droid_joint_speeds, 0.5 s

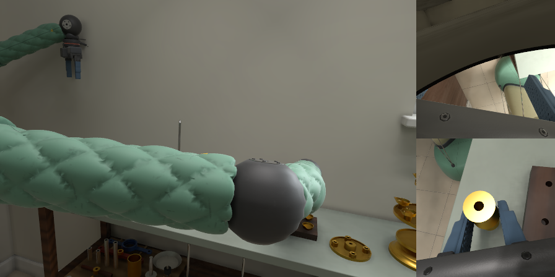R joints 86 50 -100 76 -49 98 -118, 793 -364 62, -55 44 -71, 62 78 0, 33. L joints 126 81 -95 115 -71 114 -142, 562 521 431, 0 0 -100, 0 -100 0, 110. Torso joints 609. Base. Camera 150 -852 500, 65 72 -24, 75 -66 6

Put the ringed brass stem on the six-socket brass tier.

[0.19, 0.01, 0.10, 0.33, 0.17, -0.14, 0.54, 1.00, 0.00, 0.00, 0.00, 0.00, 0.00, 0.00, 0.00, 0.00, 0.001, 0.000, 0.000, 0.000]
